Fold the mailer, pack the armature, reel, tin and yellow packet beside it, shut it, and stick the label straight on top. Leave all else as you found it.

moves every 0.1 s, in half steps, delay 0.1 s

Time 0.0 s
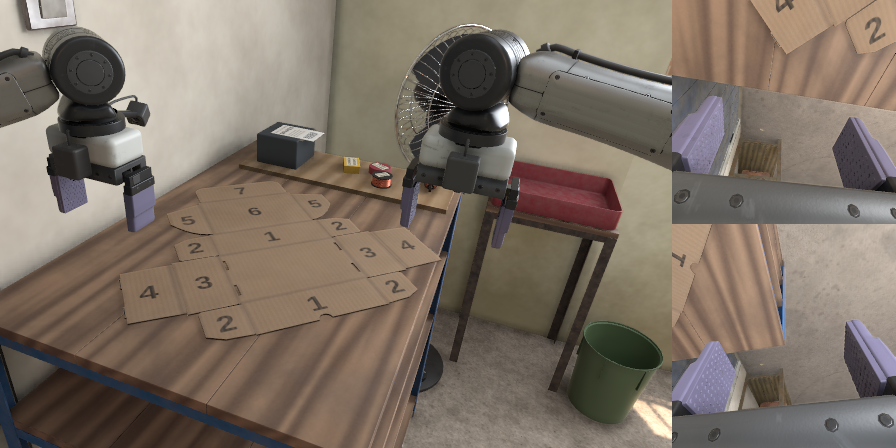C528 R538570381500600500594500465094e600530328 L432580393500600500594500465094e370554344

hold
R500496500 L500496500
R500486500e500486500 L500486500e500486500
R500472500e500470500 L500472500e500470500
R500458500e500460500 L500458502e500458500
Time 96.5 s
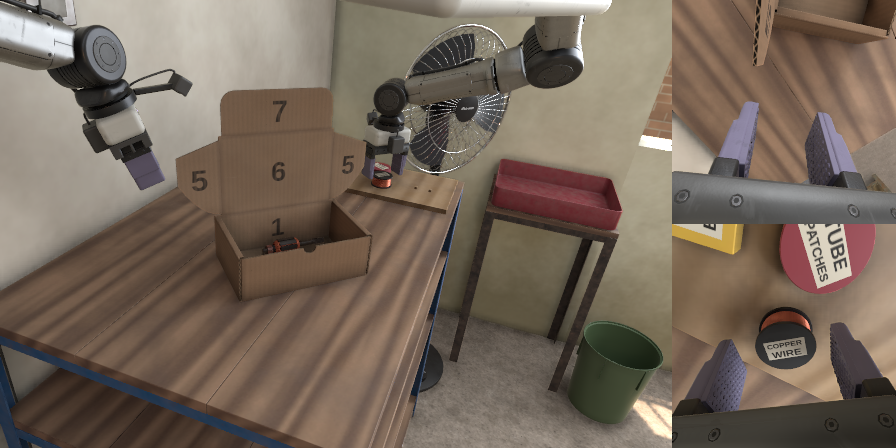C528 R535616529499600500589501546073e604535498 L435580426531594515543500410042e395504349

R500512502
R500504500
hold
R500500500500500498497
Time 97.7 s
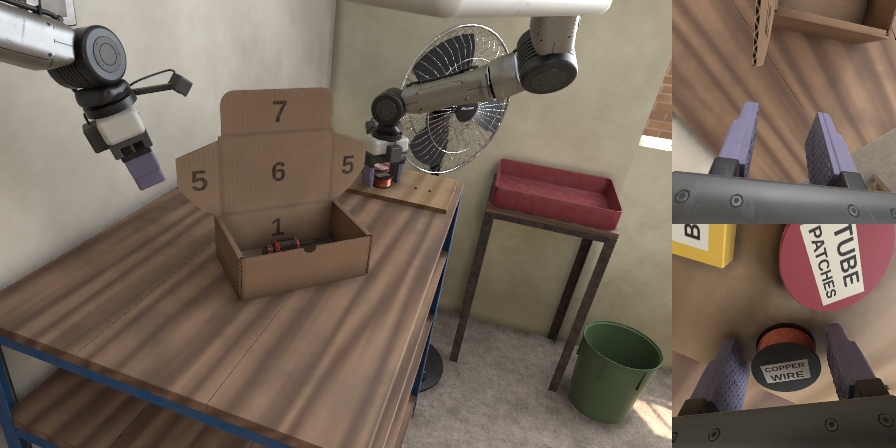C528 R535620529500600500589500546067e601537497 L435580426531594515543500410042e395504349

R500500500500500500497
hold
R500500500500500500497
hold
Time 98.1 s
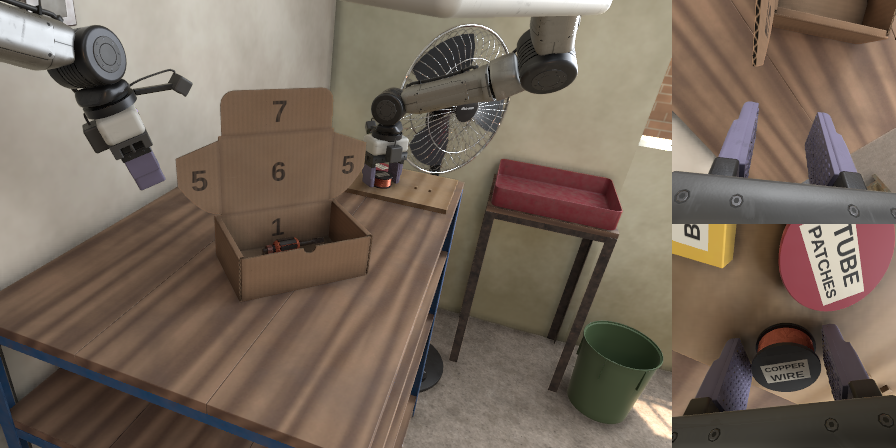C528 R535620529500600500589500546061e601537497 L435580426531594515543500410042e395504349

R500500500500500500497
hold
R500500500500500500497
hold
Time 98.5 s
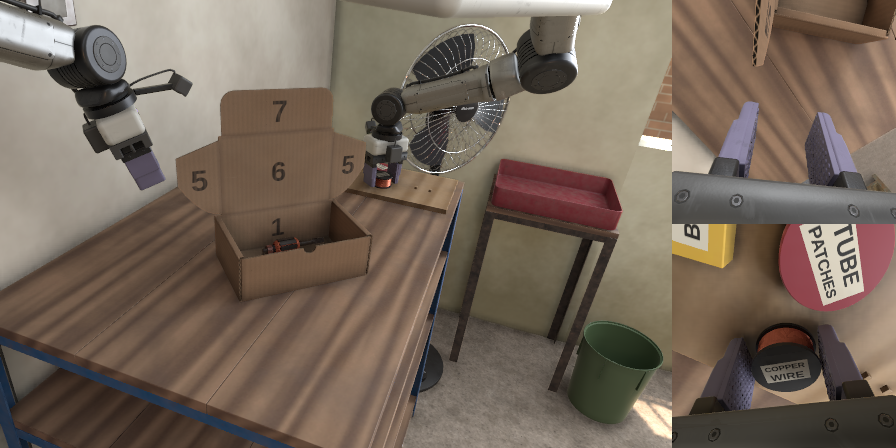C528 R535620529500600500589500546055e601537497 L435580426531594515543500410042e395504349

R500500500500500500497
hold
R500500500500500500497
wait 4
R500488500
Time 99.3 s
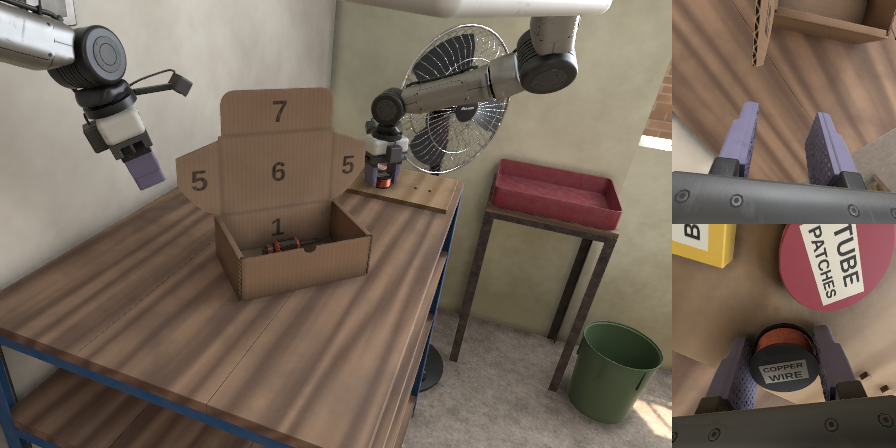C528 R535620529500600500589500546049e601537497 L435580426531594515543500410042e395504349

R500474498
R500456498
R500440492
R503434476e532468513
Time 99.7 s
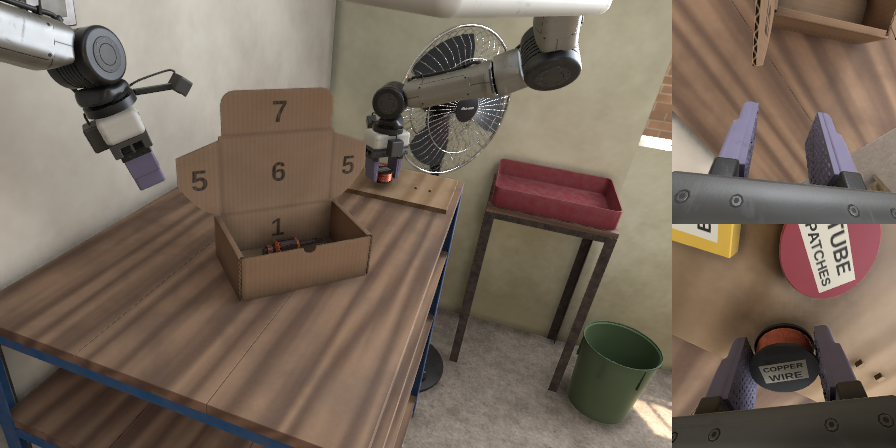C528 R535614528500600500589500546049e604535498 L435580426531594515543500410042e395504349

R506440452e535470507
R507456424
R508470400
R510482384
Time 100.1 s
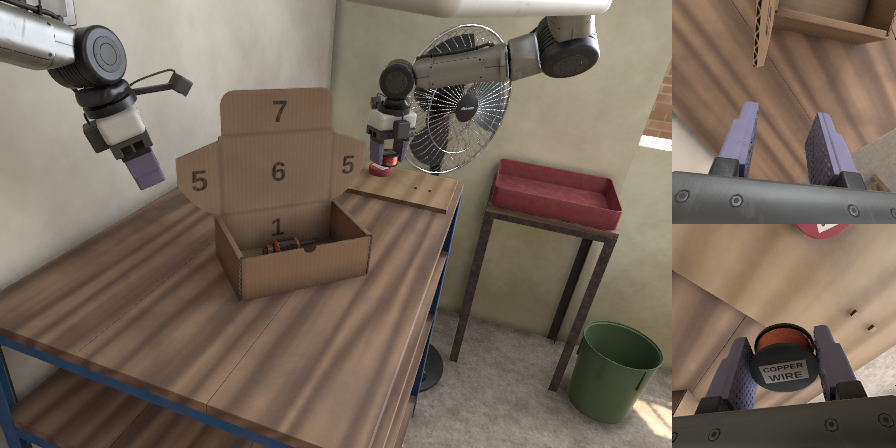C528 R536602519500600501589500546049e611529499 L435580426531594515543500410042e395504349

R511488378
R512488374
R511488376
R509490377498502502500
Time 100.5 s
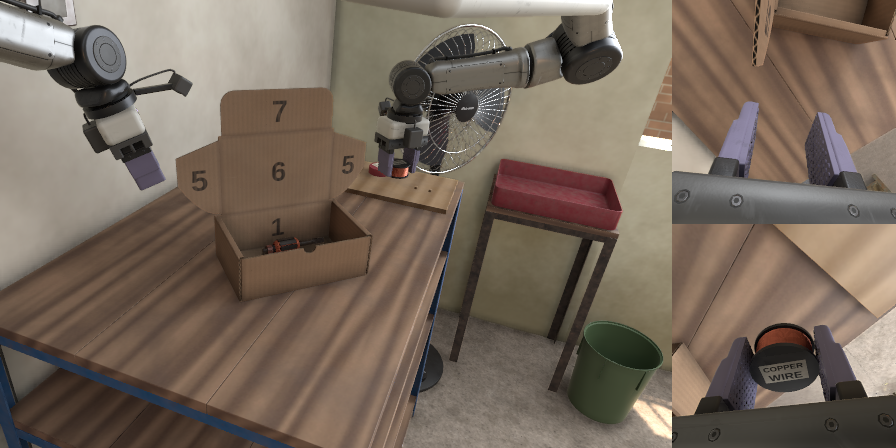C528 R539598493500600501589500546049e617531493 L435580426531594515543500410042e395504349

R502490380
R484492389
R464494399
R437496411e435570450
